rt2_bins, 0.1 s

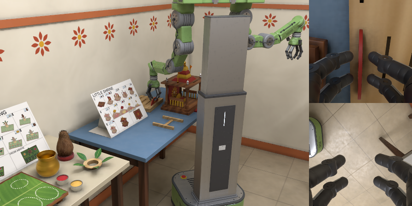R 155 -707 400, 0 0 -100, 9 -100 0, 40, tips 18 -28 147, 18 28 147, -18 27 147, -18 -27 147. L 453 276 78, 0 0 -100, 62 78 0, 20, tips 19 18 146, 18 -18 147, -18 -18 146, -18 18 146. Base. Camera -1815 911 895, 90 -26 -34, -27 -96 0

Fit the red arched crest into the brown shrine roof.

0 128 128 128 128 128 128 174 128 128 128 128 128 128 128 128 128 128 128 128 128 128 123 128 128 128 214 128 128 128 128 128 128 128 128 128 128 128 128 128 128 128
